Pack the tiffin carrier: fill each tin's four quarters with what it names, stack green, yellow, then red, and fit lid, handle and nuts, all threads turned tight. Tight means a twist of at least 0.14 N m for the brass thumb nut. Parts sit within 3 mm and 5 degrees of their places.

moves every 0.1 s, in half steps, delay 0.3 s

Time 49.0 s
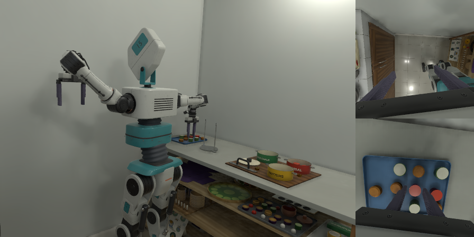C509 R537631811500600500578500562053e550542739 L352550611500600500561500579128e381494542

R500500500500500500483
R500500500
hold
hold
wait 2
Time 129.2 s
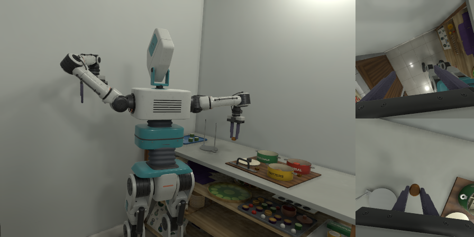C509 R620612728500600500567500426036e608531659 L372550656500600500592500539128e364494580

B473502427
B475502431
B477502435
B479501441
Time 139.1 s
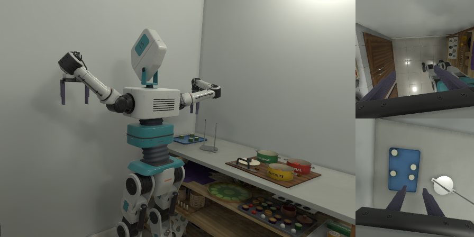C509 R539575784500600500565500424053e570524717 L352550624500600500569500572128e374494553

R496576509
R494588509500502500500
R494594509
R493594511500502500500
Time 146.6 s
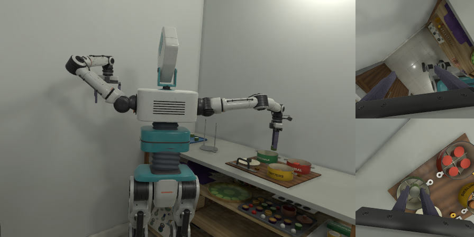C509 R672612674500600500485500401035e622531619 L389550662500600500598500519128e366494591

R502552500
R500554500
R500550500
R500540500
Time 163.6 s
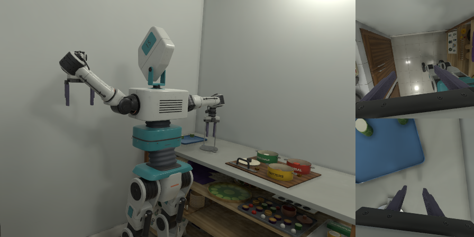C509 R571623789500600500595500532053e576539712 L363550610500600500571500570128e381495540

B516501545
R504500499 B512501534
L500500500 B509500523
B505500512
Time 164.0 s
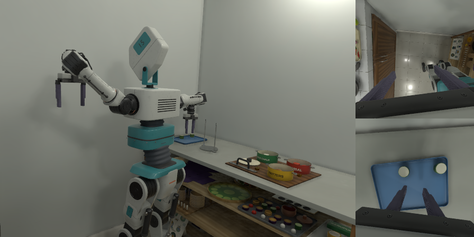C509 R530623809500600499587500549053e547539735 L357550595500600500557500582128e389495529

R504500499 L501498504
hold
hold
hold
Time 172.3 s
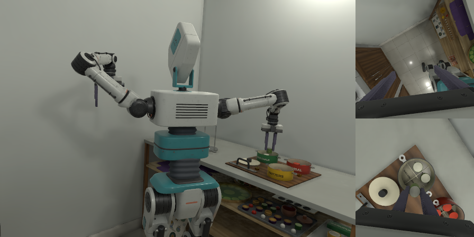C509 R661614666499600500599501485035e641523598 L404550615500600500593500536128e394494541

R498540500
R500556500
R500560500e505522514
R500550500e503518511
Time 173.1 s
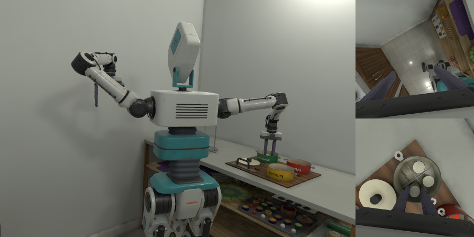C509 R661628666499600500599501485035e642527602 L404550615500600500593500536128e394494541

hold
hold
R500484500
R500466500
R498446500
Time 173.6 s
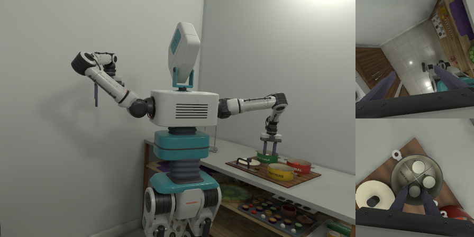C509 R661631666499600499599501485044e642528603 L404550615500600500593500536128e394494541

R499434504500500500503
R505442520500510500500
R507460539500522500506
R510482552500528500500
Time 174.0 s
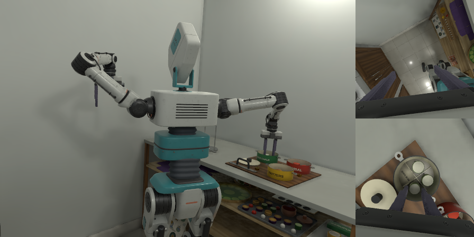C509 R661623666499600500599501485044e641525600 L404550615500600500593500536128e394494541

R511496554500528500500
R508502549500526500500
R506506541500522500503
R507506531500516498500
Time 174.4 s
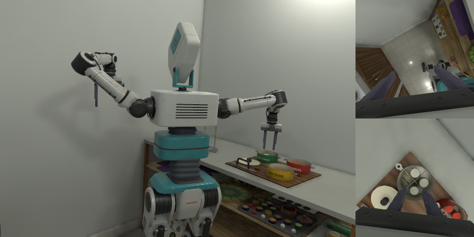C509 R663614674499600500596501471050e641525605 L404550615500600500593500536128e394494541

R505502522500510498500
hold
R500500502502502500500
hold
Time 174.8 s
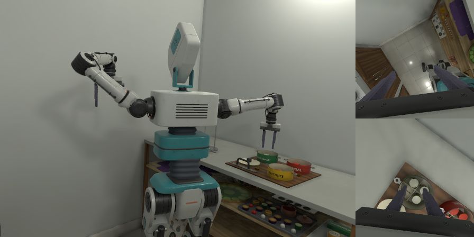C509 R664615683499600500590500455053e641529614 L404550615500600500593500536128e394494541

R500500500500500500500
hold
B501500501
B506500503
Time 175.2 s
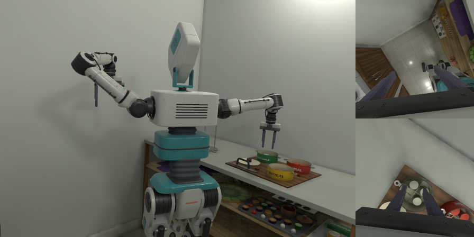C509 R664615684499600500588501453053e641530615 L404550615500600500593500536128e394494541

B514500508
B524500515
B534501522
R497502503 L498502501 B542501527
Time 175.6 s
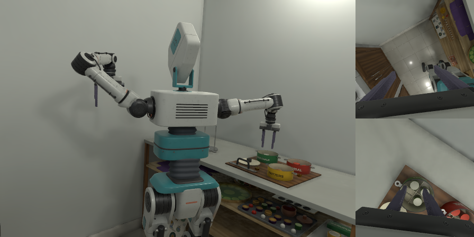C509 R664615685499600500589501454053e640530616 L404549615500600500593500536128e394494542

R497500503 B549501531
B556502534
B561502538
R498500501 B564503540
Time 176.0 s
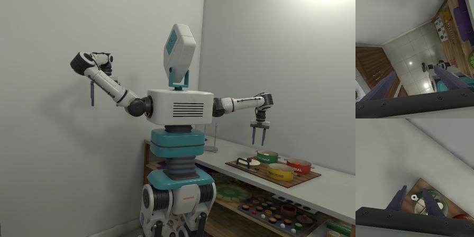C509 R651615708499600500591501459053e632530637 L396550621500600500591500542128e390494547

B565503542
B566503542
B565502541
B563502539
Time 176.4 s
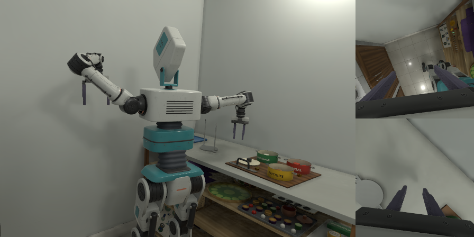C509 R622615747499600500595501470053e612530675 L379550631500600500585500552128e383494557

B559502537
B553502534
B546502530
B539501525
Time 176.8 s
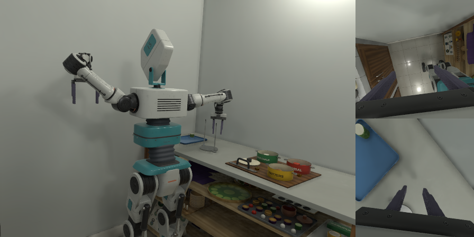C509 R586615786499600499598500482053e585530713 L360550640500600500578500563128e373494567

B531500519
R502500499 B521500513
R505500497 L502498500 B511500507
hold
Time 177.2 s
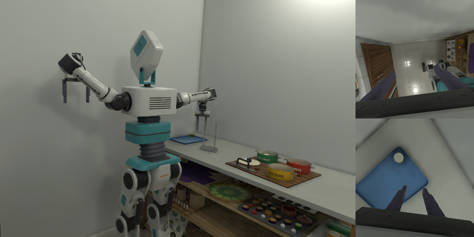C509 R556615812500600499600500492053e563530739 L345550645500600500571500570128e365494573

hold
hold
hold
hold
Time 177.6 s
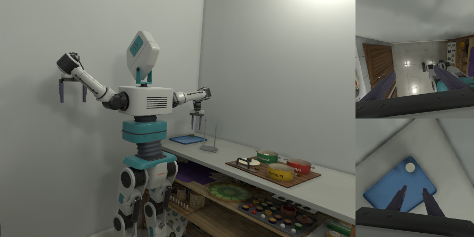C509 R548615818500600500600500494053e556530745 L341550646500600500570500572128e363494575

R495502513500506500500
R491504529500514500500
R485508544500522500500
R480510557500528498500
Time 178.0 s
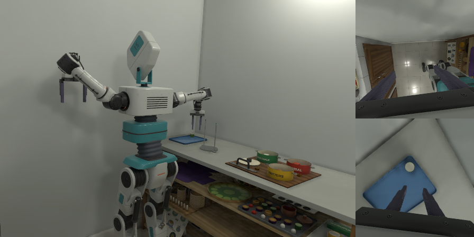C509 R549615818499600500600500494053e556530745 L341550646500600500570500572128e363494575

R477516560500530498500
R478522556500528500500
R484526539500520500500
R492526523500512498500
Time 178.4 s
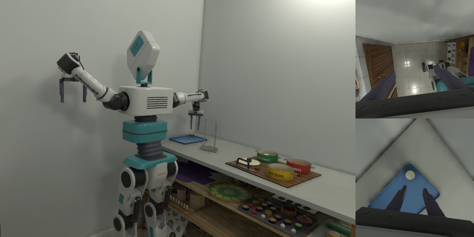C509 R545616827500600500598500479053e551536753 L341550646500600500570500572128e363494575

R498514510
R499504504
hold
hold
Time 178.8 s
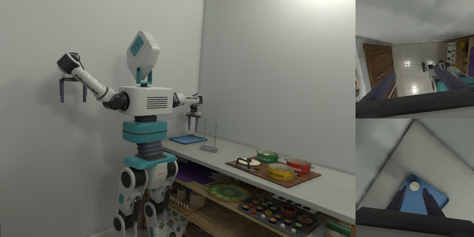C509 R542622836500600499593500463053e542544762 L341550646500600500570500572128e363494575

hold
hold
R502500499
R503500497
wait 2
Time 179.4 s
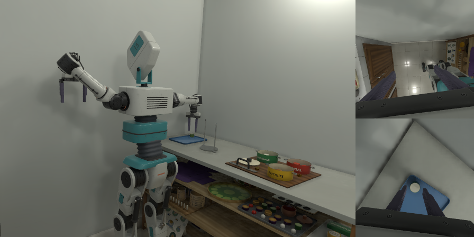C509 R542622836500600499593500463053e542545762 L341550646500600500570500572128e363494575

hold
R498512501
R498526501
R498534501502500500500
R500536500
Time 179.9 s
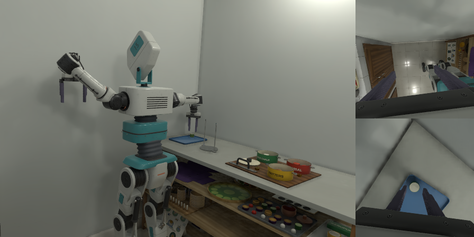C509 R542622836500600499593500463053e542544762 L341550646500600500570500572128e363494575

R502530500
R500524500
R500514500
hold
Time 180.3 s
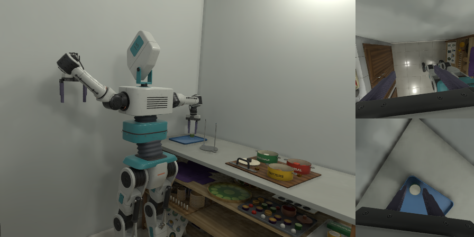C509 R541629836500600500593500463053e541546762 L341550646500600500570500572128e363494575

hold
R500500500500500500482
hold
hold
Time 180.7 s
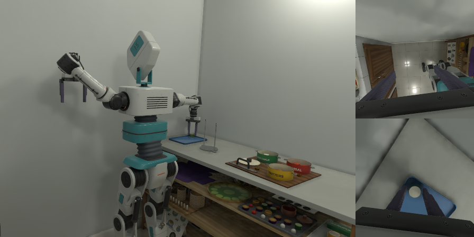C509 R542633836500600500593500463053e540547763 L341550646500600500570500572128e363494575

hold
R500498500
R500488500
R500476500
R498462500
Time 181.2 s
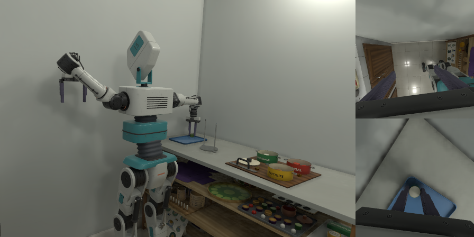C509 R542633836500600500593500463037e540547763 L341550646500600500570500572128e363494575

R501452496500502502500
R509448480500514502500
R515450463500526500500
R520460453500534500500
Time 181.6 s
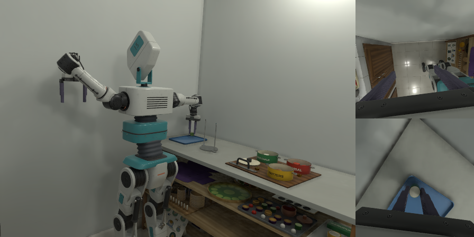C509 R541628836500600500593500463036e542545762 L341550646500600500570500572128e363494575

R520474451498536500500
R518484451498536500500e530466460
R518488451500536502500e531472456
R521488449500536502500e527468457
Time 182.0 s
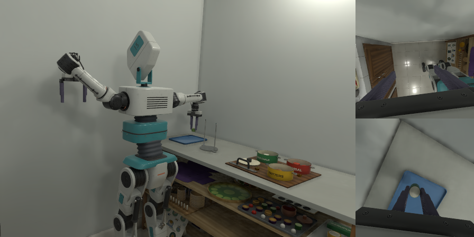C509 R544618831500600501587501451036e549536755 L341550646500600500570500572128e363494575

R520488451498536500500e520466460
R518490453498534500500e518472461
R517490457500530500500
R514492466500524502500
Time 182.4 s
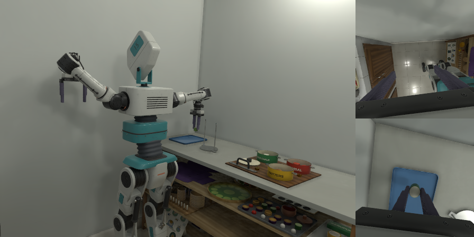C509 R549614818500600500567501426036e556529745 L341549646500600500570500572128e363494575

R509494480498516501500
R504498491
hold
R500500500500500500500
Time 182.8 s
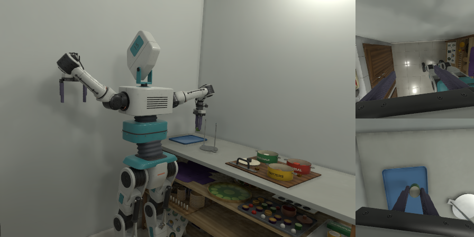C509 R553612809500600500548500412036e560523737 L341550646500600500570500572128e363494575

hold
B499500499
B495500493
B488500481
B480501468
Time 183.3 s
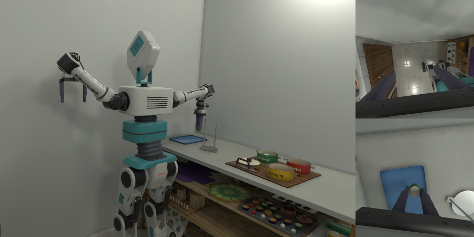C509 R553612808499600500545500411036e560522736 L341550646500600500570500572128e363494575

R505500497 L504498499 B472501456
L502498500 B465501446
R503498497 B460502437
B456503431
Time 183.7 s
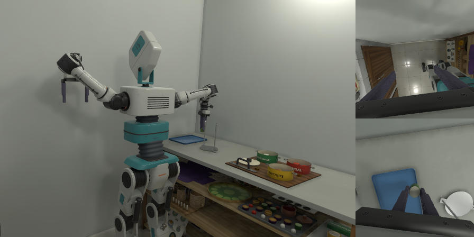C509 R565612799500600499540499409036e568522727 L344550649500600500573500568128e362494577

R500498498 B454503428
B454503427
R500500500 B455503429
B458503433
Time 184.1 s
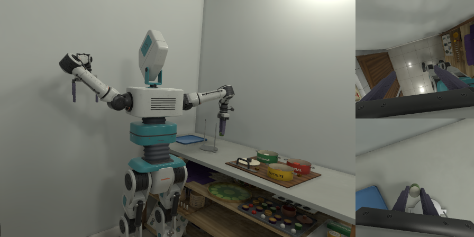C509 R603612763499600500522500403036e592522692 L358549658500600500585500553128e362494584

B462503439
B467502447
B473501458
B481500470
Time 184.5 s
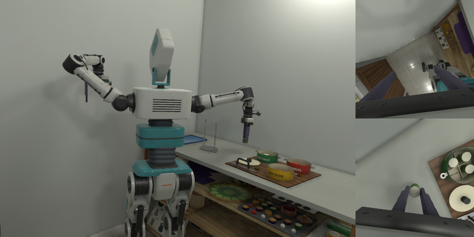C509 R638612713499600500500500400036e611522646 L375549665500600500594500533128e363493592

R497500503 B490500483
R496500507 L498502501
hold
hold
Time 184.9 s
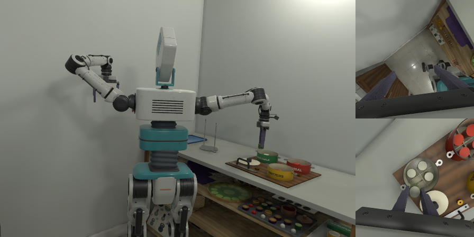C509 R653612679499600500487500401036e617522616 L386549666500600500598500520128e364494596

hold
hold
hold
hold
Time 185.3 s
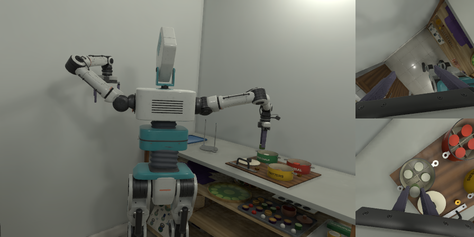C509 R653612678499600500486500401036e617522615 L387550667500600500598500519128e364494596

R500514498
R501532496
R500544498500502500500
R502550499
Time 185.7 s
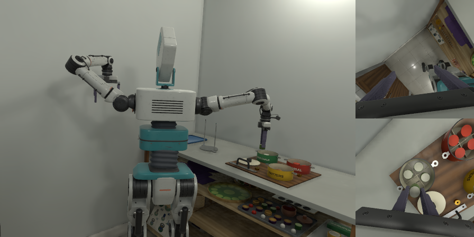C509 R653612678499600500486500401036e617522615 L387550667500600500598500519128e364494596

R502554499
R500552500
R500540500
R500526500500500498509
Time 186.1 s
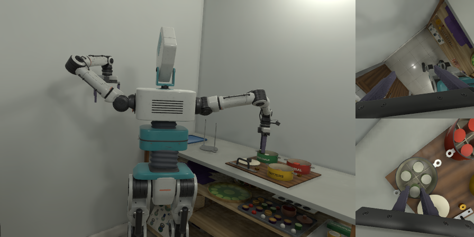C509 R653622677499600500485500401036e618524617 L387550667500600500598500519128e364494596

R500512500
hold
hold
hold
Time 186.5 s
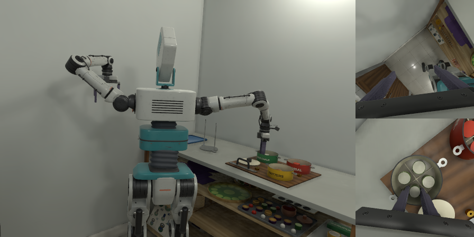C509 R653630677500600500485500401036e619527620 L387550667500600500598500519128e364494596

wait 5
R500500502
hold
R500502502
hold
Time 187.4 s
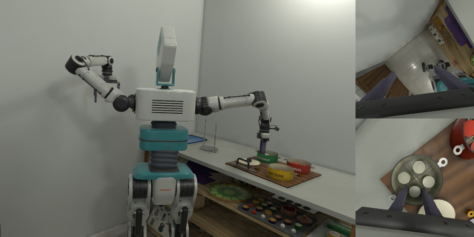C509 R653630677500600500485500401045e619527620 L387550667500600500598500519128e364494596

R500500500
R500496500
R500484500
R500468500
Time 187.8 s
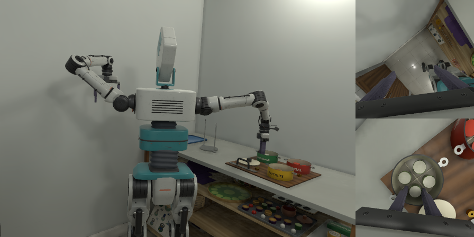C509 R653631677500600500485500401045e619527621 L387550667500600500598500519128e364494596

R500446500e497490481
R502434500500502500496
R514440503500512502500
R525454508500524502491
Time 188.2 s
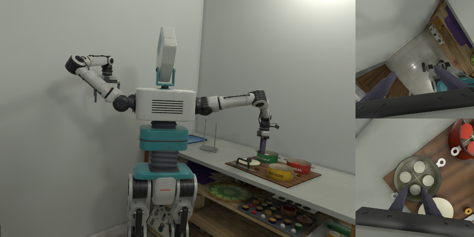C509 R653625677500600500485500401045e619526619 L387550667500600500598500519128e364494596

R532474514500532500500
R534488514500534500495
R534496512500534500500
R534498512500534500495
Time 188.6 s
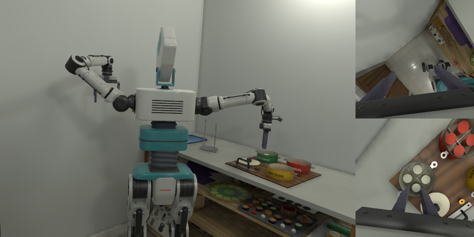C509 R657613679500600500473500404036e618524617 L387550667500600500598500519128e364494596

R534500514500534500500
R535502515500532498496
R536504513500532498500
R534506512500532498496
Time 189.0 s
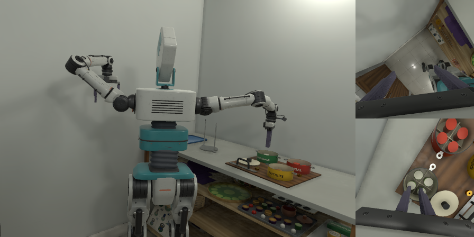C509 R665612682499600500448500415026e619527624 L387550667500600500598500519128e364494596

R532510512500530500500
R530514512498528500500
R521520507499520498500
R511522505500512498500
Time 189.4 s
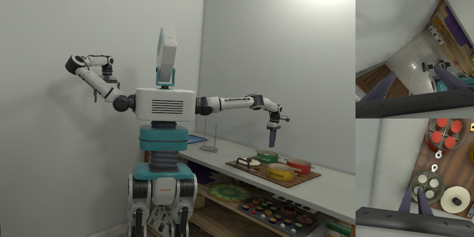C509 R672613685499600500429500430018e620532631 L387550667500600500598500519128e364494596

R506512501
hold
R500500500500500500500
hold
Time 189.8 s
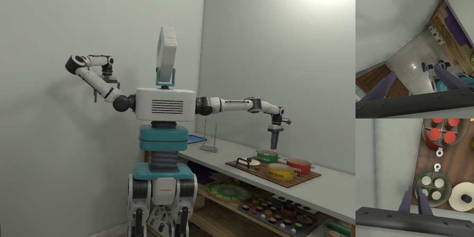C509 R676617686499600500420500440018e619538638 L387550667500600500598500519128e364494596

R500502500
R502516500
R500530498
R500540498
R500542500
R500538500
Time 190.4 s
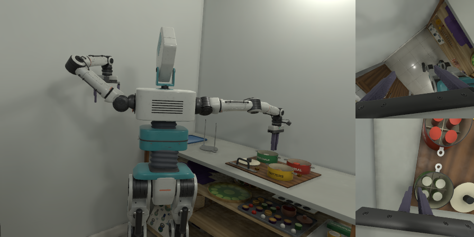C509 R676620686499600500420500441018e619539639 L387550667500600500598500519128e364494596

R500530500
R500518500
R500506500
hold
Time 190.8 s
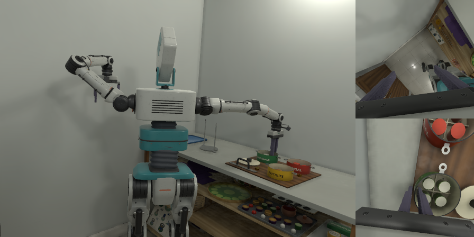C509 R676629686499600500420500440018e619541641 L387550667500600500598500519128e364494596

R500498500500500500482
hold
R500500500
hold
hold
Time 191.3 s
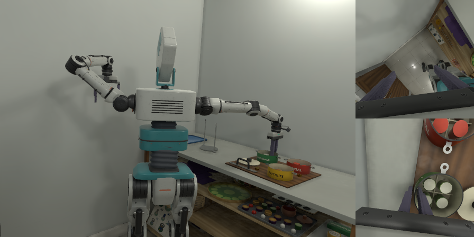C509 R676630686500600500420500440018e619542642 L387550667500600500598500519128e364494596

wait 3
R500490500
R500476500
R500458498
R496446499
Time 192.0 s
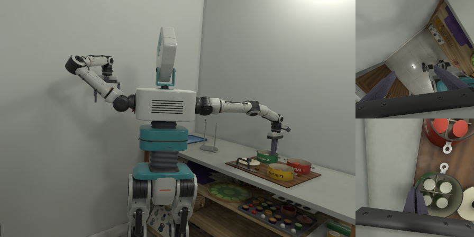C509 R676630686499600500419500441003e619542642 L387550667500600500598500519128e364494596

R478436507500488502500
R459434515500474500500
R448444518500466500500e503472462
R444458519500464502500
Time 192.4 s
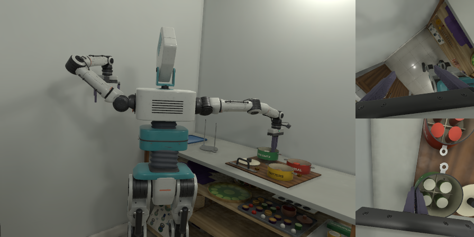C509 R676622686500600500420500440003e619539639 L387549667500600500598500519128e364494596

R444468519499464504500
R446472520500464502500
R446472520500466502500
R444472519500466502500
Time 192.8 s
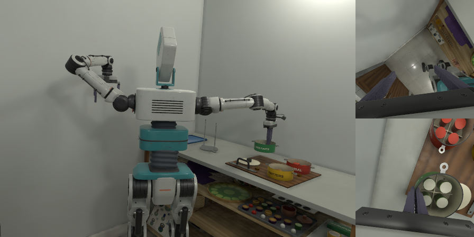C509 R666610690501600500436501423003e620532631 L387549667500600500598500519128e364494596

R444474519498464501500
R444474519498464501500
R446474520500464502500
R446472520500464502500
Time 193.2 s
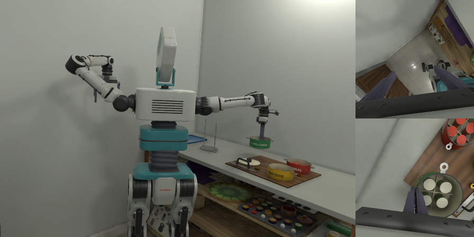C509 R654604694501600501460501409003e619529627 L387550667500600500598500519128e364494596

R446472520498464501500
R446474520498466501500
R446474520500466502500
R446474520500464500500
